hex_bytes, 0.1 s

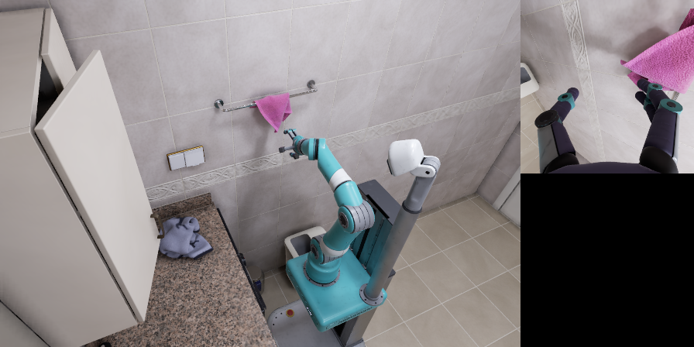R 123 830 1073, -32 51 80, -19 -86 47, 76, tips 0 -46 123, 10 45 123, -10 45 123. Camera 2155, 0 68 73, 100 0 0

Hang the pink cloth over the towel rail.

done
